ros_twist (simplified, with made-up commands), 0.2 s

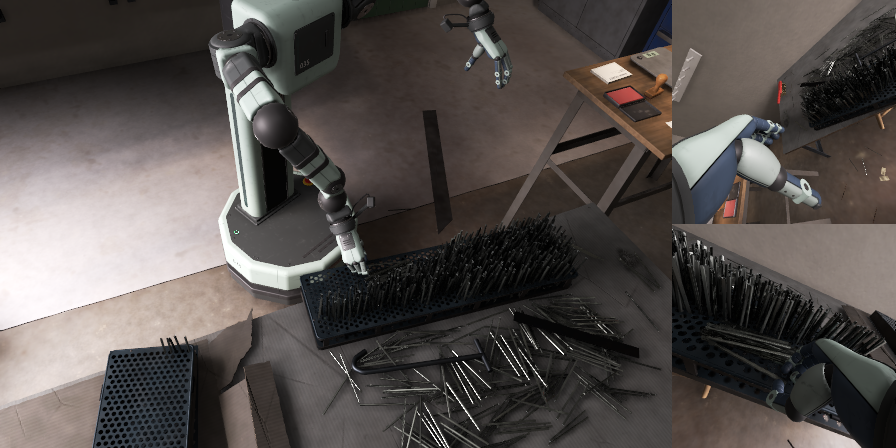R 532 -215 59, 28 32 -91, 74 -68 -1, 4, tips 15 27 90, 15 52 91, 5 36 63, -9 34 56. L 504 222 409, 0 0 -100, -100 0 0, 81, tips 13 10 103, 18 -89 104, 3 -89 105, -11 -90 102. Base. Camera 987 -880 1161, -42 49 -76, 73 68 4

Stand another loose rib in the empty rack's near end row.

right_twist: {linear: {x: 0.004, y: 0.000, z: -0.009}, angular: {x: 0.00, y: 0.00, z: 0.00}}
right_gripper: {position: 0.005}
right_thumb: {thumb_x: 0.000, thumb_y: 0.000, thumb_z: 0.000}
right_index: {index_x: 0.000, index_y: 0.000, index_z: 0.000}
right_middle: {middle_x: 0.000, middle_y: 0.000, middle_z: 0.000}
right_ring: {ring_x: 0.000, ring_y: 0.000, ring_z: 0.000}
left_twist: {linear: {x: 0.000, y: 0.000, z: 0.000}, angular: {x: 0.00, y: 0.00, z: 0.00}}
left_gripper: {position: 0.081}
left_thumb: {thumb_x: 0.000, thumb_y: 0.000, thumb_z: 0.000}
left_index: {index_x: 0.000, index_y: 0.000, index_z: 0.000}
left_middle: {middle_x: 0.000, middle_y: 0.000, middle_z: 0.000}
left_ring: {ring_x: 0.000, ring_y: 0.000, ring_z: 0.000}
cmd_vel: {linear: {x: 0.000, y: 0.000}, angular: {z: 0.00}}
